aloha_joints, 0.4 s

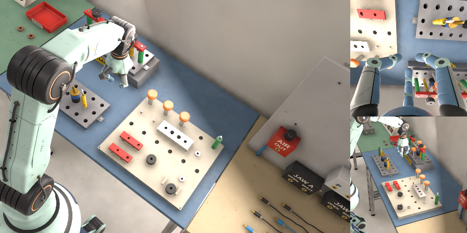R joints -9 14 97 -1 61 -55, 464 74 200, 0 1 -100, 44 90 1, 35, tips 0 -25 146, 22 13 146, -22 13 147. Torso joints 280. Base. Camera -61 -377 1149, 48 18 -86, 57 -81 16
[-0.153, 0.249, 1.702, -0.009, 1.062, -0.956, 0.25, 0.000, -0.025, 0.146, 0.022, 0.013, 0.146, -0.022, 0.013, 0.147, 0.280, 0.000, 0.000, 0.000]

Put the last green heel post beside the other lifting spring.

[0.052, 0.295, 1.630, 0.010, 1.085, -1.185, 0.25, 0.000, -0.025, 0.147, 0.023, 0.013, 0.146, -0.022, 0.013, 0.147, 0.280, 0.000, 0.000, 0.000]
